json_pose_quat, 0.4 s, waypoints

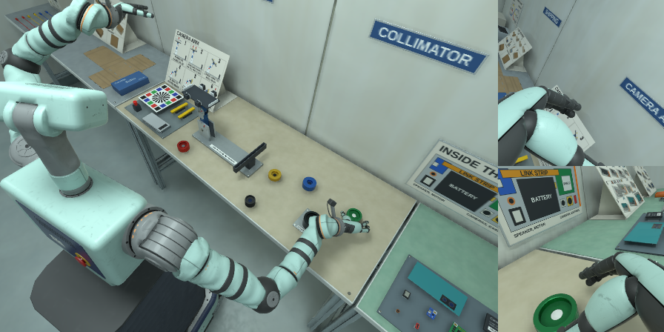R 537 -620 48, 81 0 -59, 0 -100 0, 78, tips 13 -6 104, 18 84 106, 3 85 105. L 557 209 594, 77 -57 -27, -55 -82 16, 81, tips 13 10 103, 18 -89 104, 3 -89 105. Base. Camera -81 -520 955, 55 31 -78, 49 -87 0
{"right": {"position": [0.537, -0.620, 0.048], "rotation": [0.001, -0.891, 0.000, -0.453], "gripper": 0.078, "thumb": [0.013, -0.006, 0.104], "index": [0.018, 0.084, 0.106], "middle": [0.003, 0.085, 0.105]}, "left": {"position": [0.557, 0.209, 0.594], "rotation": [0.238, 0.775, -0.185, 0.555], "gripper": 0.081, "thumb": [0.013, 0.010, 0.103], "index": [0.018, -0.089, 0.104], "middle": [0.003, -0.089, 0.105]}, "base": [0.000, 0.000, 0.000]}

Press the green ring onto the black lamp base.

{"right": {"position": [0.539, -0.620, 0.047], "index": [0.018, 0.086, 0.105]}, "left": {"rotation": [0.237, 0.776, -0.185, 0.555]}, "base": [0.000, 0.001, 0.002]}
